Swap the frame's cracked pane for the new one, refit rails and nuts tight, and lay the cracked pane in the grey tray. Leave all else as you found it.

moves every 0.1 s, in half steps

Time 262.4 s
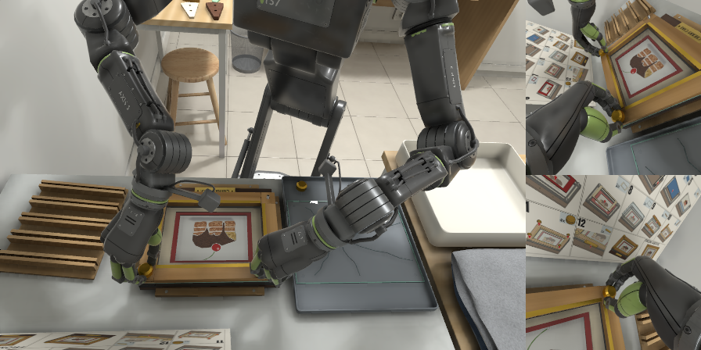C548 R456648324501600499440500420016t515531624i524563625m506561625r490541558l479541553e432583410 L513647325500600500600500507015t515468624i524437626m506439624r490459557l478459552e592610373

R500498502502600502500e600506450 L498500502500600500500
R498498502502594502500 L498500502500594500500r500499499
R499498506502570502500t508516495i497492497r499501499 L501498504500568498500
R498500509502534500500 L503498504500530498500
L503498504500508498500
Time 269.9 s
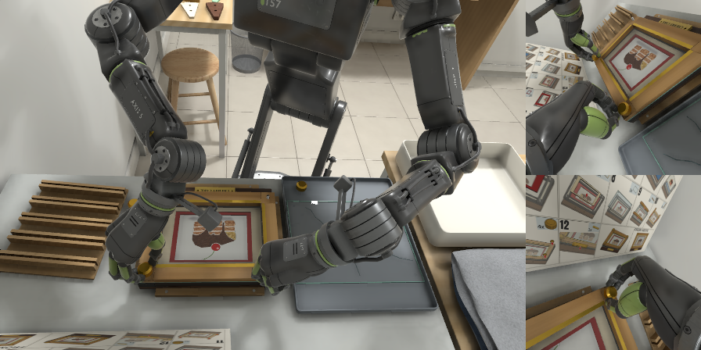C548 R456648323500600500422500438016t511530623i523560624m506563625r490542556l478542551e438584407 L513647321500600497599500484000t517453619i519437625m506444622r490457556l478458551e589607369

R498504511500592502500t508513497i499497499m499495498r500501499 L494500534506598499500i502508498
R498504509500556502500t504503500i499499500m500499500r500499500 L506502519504558497500t505503501i500506498m500497500r500501502l500501501
R497504507500512502500t498498500i499500500m501502500 L511504512504512497500t507513503i501499499m500492501r500501503l500501503
R495504505500460502500t497496500i499501500m501505500 L510506510504460497500t508519504i501494500m500488502r500501506l501503506
R495502505500420500500t497495500i500503500m500506500e411500536 L512506508502420498500t509520504i501494500r500501505l501502507
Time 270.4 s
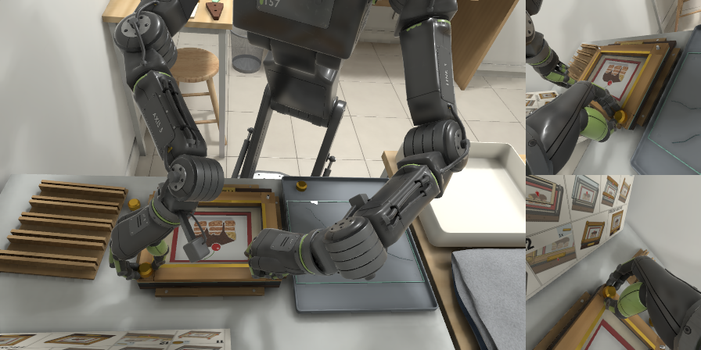C548 R456648323500600500408500462020t514529624i523563625m507564625r490541556l478542551e447585403 L512646325499600499589500455015t508465622i523434625m506436624r490458559l478460554e583604366

R495502507498398500500m500504500 L506504509502398498500t509515503i501495500e563544551
R497502505498390500500t497497500 L499498504500390500500t502505501r500500502e538554560
R498500500500396500500t499498500i500501500 L496498503500398502500t499500500r500500502e516554558
R498500500500406500500t498498500e449482530 L500498500500408502500t499498500i500500501r500500502
R498500500498412498500e461476522 L500498500500414500500i500501500
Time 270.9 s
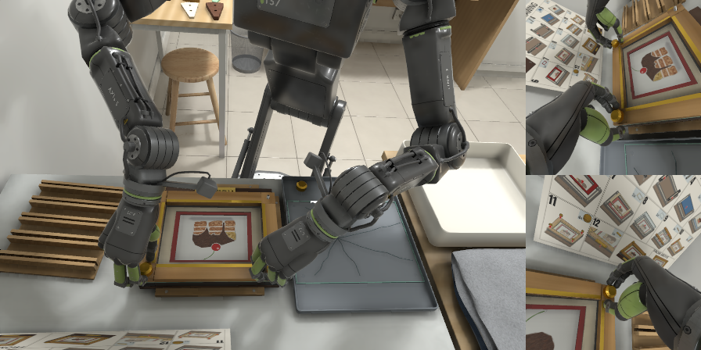C548 R456648324499600501476501403026t512526624i524566625m507568625r490541556l478542551e426581414 L513647326500600500589500546032t515477624i524429625m506431625r490459564l479461559e593617380

R498500502498422498500t497498500 L500498502500424500500r500501501
R496500503498432498500 L499500504500434500500r500501501
R498500502498438498500 L499500504500438498500
R496498501498440500500t503502501i500497501m500497501r500499510l501497509 L500498502500440498500t500495500i500504500m500504500
R498498500498438500500t504503501 L500498502500440498500t500499500i500506501r500500501
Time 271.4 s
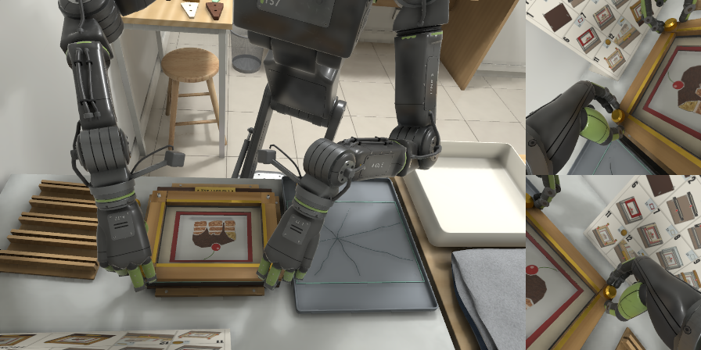C548 R456648324499600500539501408028t511525624i524567625m507568625r490540559l479541553e423580416 L513647326500600500543500590030t514477625i524431625m506432625r490460565l479461559e585624388

R500500502498436500500t504505500i500501500m500496500 L498500502500438500500i500504501m500504501
R505500505500436500500t502505500m500495500l500500502 L497500505500438500500i500505500m500504501
R503500506500444498500t501505500 L495500505500446500500m500505500e449504502
R503500504500468498500t500499500i500499500m499500500 L493500505500470500500t507492499i499505498m500502498r500500499
R501500504500498500500t500506498i500496499m500498498r500500499l500500499 L493500504500498500500t509486498i498508498m500503498r500500497l500499498
